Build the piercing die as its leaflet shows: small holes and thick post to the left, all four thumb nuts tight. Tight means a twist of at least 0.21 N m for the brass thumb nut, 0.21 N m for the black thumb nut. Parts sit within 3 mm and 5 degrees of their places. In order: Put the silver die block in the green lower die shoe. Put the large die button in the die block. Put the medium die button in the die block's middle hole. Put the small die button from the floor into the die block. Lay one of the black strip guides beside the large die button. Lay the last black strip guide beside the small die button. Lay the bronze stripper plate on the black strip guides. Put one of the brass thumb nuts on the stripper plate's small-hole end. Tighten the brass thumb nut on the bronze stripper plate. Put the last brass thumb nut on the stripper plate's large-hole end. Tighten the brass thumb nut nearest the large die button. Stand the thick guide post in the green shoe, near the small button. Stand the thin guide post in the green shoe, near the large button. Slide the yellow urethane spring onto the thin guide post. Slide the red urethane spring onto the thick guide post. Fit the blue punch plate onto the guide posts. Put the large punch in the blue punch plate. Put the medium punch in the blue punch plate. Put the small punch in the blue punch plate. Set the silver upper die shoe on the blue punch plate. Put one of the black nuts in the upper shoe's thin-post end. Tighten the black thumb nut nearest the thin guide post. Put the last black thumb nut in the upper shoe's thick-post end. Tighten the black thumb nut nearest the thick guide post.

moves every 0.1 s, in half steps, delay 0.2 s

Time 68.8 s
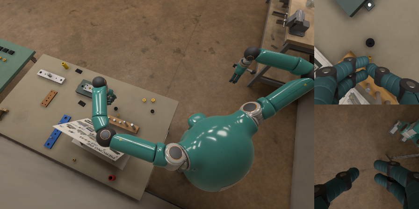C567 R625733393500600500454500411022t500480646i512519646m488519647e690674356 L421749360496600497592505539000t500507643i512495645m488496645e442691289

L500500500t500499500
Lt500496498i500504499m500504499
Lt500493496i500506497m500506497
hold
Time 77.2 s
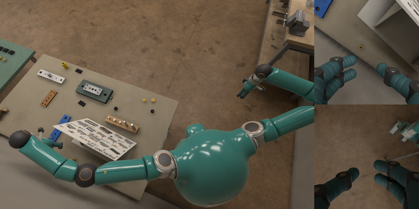C567 R633733365500600500439500420022t500480646i512519646m488519647e691674318 L365721280500600499598501522029t500524646i512477646m488477646e430681248

L486604485
L488602486
L490602486
L494600486
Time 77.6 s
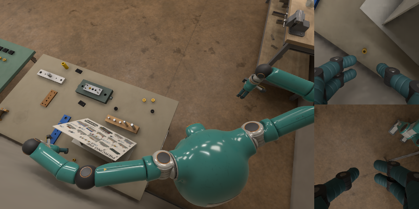C567 R633733365500600500439500420022t500480646i512519646m488519647e691674318 L361747276500600499598501522029t500524646i512477646m488477646e429684246

L498584487
L499562489e494512513
L499532496
L499508502
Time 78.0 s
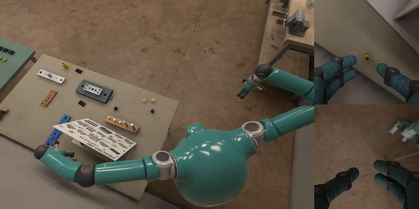C567 R633733365500600500439500420022t500480646i512519646m488519647e691674318 L360767272500600499598501522029t500524646i512477646m488477646e428689248

hold
hold
L503522490
L507544485
L505548491
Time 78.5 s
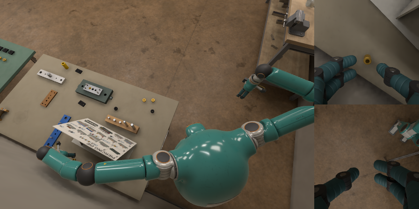C567 R633733365500600500439500420022t500480646i512519646m488519647e691674318 L360769272499600499598501522029t500524646i512477646m488477646e428690249

L501538498
L500530500
L500520500
hold
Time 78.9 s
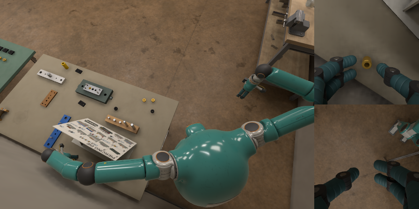C567 R633733365500600500439500420022t500480646i512519646m488519647e691674318 L360778271499600499598501522029t500524646i512477646m488477646e427693250

L500502500
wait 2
Lt500494499i500504500m500504500
hold
Lt500494500i500504500m500504500
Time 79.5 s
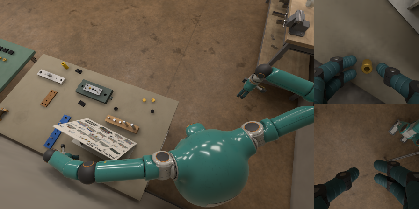C567 R633733365500600500439500420022t500480646i512519646m488519647e691674318 L360781270499600499598501522029t500524646i512477646m488477646e427694250

Lt500495500i500504500m500504500
Lt500496500i500504500m500504500
Lt500495500i500504500m500504500
Lt500495500i500504500m500504500
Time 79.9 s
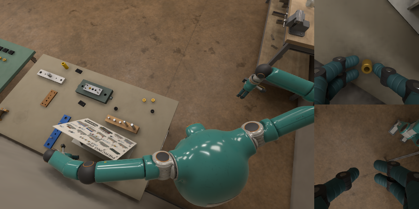C567 R633733365500600500439500420022t500480646i512519646m488519647e691674318 L360781270499600499598501522019t500517645i512481646m488481646e427694250

Lt500495500i500504500m500504500
Lt500498500i500504500m500505500
Lt500501500i500505500m500499500
Lt500497498i500501499m500502499
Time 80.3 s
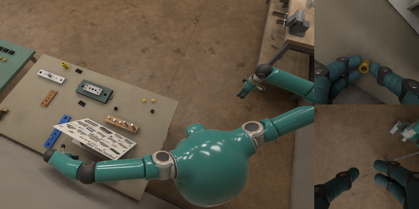C567 R633733365500600500439500420022t500480646i512519646m488519647e691674318 L360781271499600499598501522010t500513646i512485646m488485647e427694250

Lt500493497i500503498m500504498
Li500501498
Li500503499
hold
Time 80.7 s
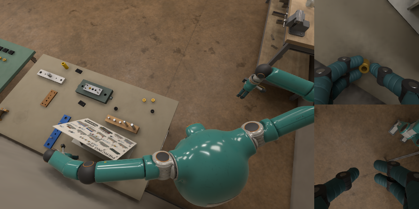C567 R633733365500600500439500420022t500480646i512519646m488519647e691674318 L360781270499600499598501522008t500512645i512487646m488486647e427694250

Lt500496499
hold
hold
L500492500
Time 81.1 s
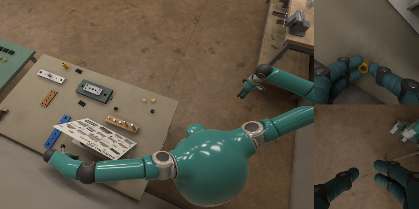C567 R633733365500600500439500420022t500480646i512519646m488519647e691674318 L360781270499600499598501522007t500511645i512486646m488486646e427694250

L499482502
L498466506
L496450507
L496424513
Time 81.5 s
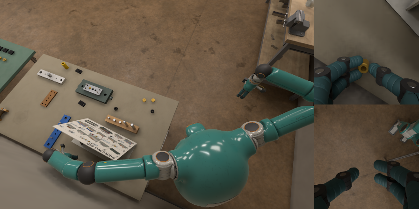C567 R633733365500600500439500420022t500480646i512519646m488519647e691674318 L360779271499600499598501522008t500511645i512487646m488486646e427693250

L497404516
L502394515
L505396516t500495498i500504499
L510396516t500494497i500505498m500505498
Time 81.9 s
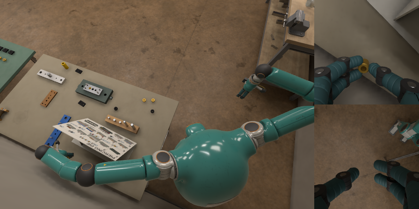C567 R633733365500600500439500420022t500480646i512519646m488519647e691674318 L360763273499600499598501522008t500511645i512487646m488486646e428688248

L512396514t500493497m500506498
L514396515
L516398515
L520398517
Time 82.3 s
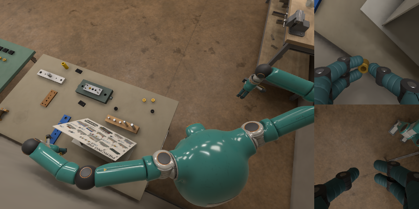C567 R633733365500600500439500420022t500480646i512519646m488519647e691674318 L361740277499600499598501522007t500510645i512487646m488486646e430683246

L524402524
L534414540499500502500
L543428557
L553452573
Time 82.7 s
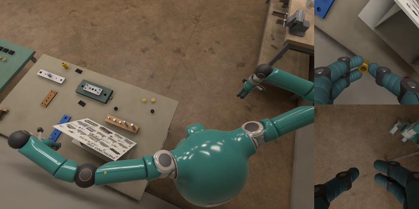C567 R633733365500600500439500420022t500480646i512519646m488519647e691674318 L366717281499600500598501522006t500510645i512487646m488486646e430680249

L557476585497502501500
L560492590499500504500t500495498i500504499m500505498
L560502590t500496498i500503499e500494521
L559514587499500502500
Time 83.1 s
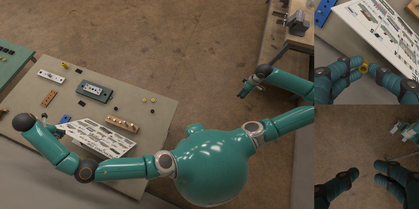C567 R633733365500600500439500420022t500480646i512519646m488519647e691674318 L376706295497600499598503522006t500510645i512487646m488486646e430678252

L559522587t500495498i500504499
L556534584
L552540583t500494498
L551550579
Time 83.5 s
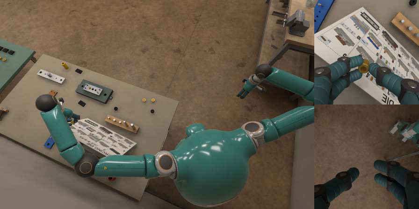C567 R633733365500600500439500420022t500480646i512519646m488519647e691674318 L388708313494600498597506522007t500511645i512487646m488486646e430678258

L552556577
L550556576
L548556576e503514545
L548558576e505514552
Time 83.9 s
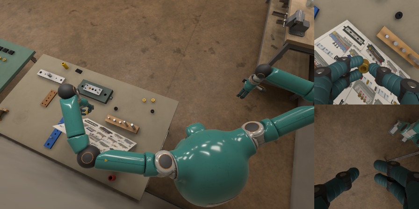C567 R633733365500600500439500420022t500480646i512519646m488519647e691674318 L401719333495600498597506522007t500511645i512487646m488486646e430681267

L550556576e508516557
L548554576
L548556576
L548558576
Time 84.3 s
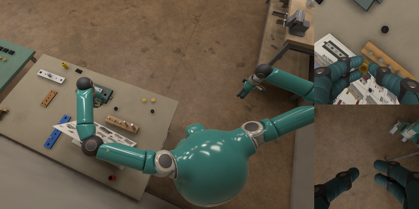C567 R633733365500600500439500420022t500480646i512519646m488519647e691674318 L410731348495600498597506522007t500511645i512487646m488486646e431684279

L546556573
L540546561
L530532545
L516518524
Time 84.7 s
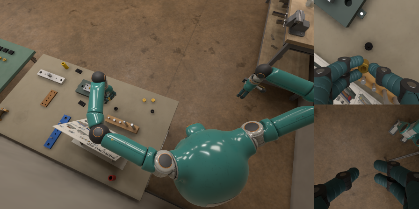C567 R633733365500600500439500420022t500480646i512519646m488519647e691674318 L422745366495600498597506522007t500511645i512487646m488486646e435690294

hold
L498500499
hold
hold
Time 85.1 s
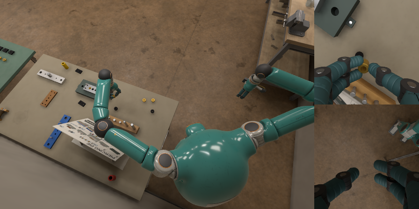C567 R633733365500600500439500420022t500480646i512519646m488519647e691674318 L426749372495600498597506522007t500511645i512487646m488486646e437692299

B501499501
B502496503
B504493505
B506491507
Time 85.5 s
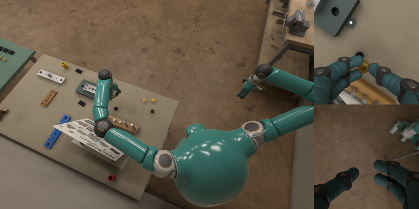C567 R633733365500600500439500420022t500480646i512519646m488519647e691674318 L426749372495600498597506522007t500511645i512487646m488486646e437692299

B507489509
B509487511
B510484513
B512482515
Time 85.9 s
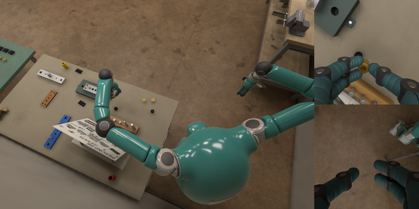C567 R634733369500600500441500419022t500480646i512519646m488519647e693674324 L427749373495600498597506524007t500511645i512487646m488486646e439692300

B513480516
B515477518
B516475520
B517474521
